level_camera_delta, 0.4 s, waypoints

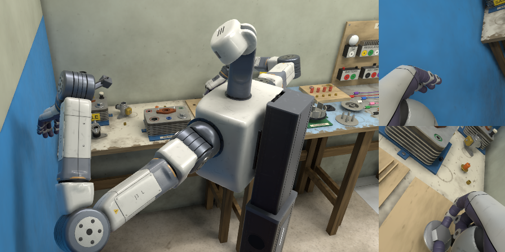R 148 823 1623, 0 100 0, -97 0 -23, 10, tips 18 29 107, 18 63 108, 7 45 63, -10 43 56, -22 42 50. L -321 540 807, 0 100 0, 79 0 -61, 96, tips 15 12 123, 21 -106 124, 4 -106 125, -13 -107 122, -28 -104 102. Base. Camera 879, 2 52 86, 100 -3 0

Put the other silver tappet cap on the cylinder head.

R398445411499499502490t500506497i501491496m500500500r499500500l500500500 L500500500 B500500500
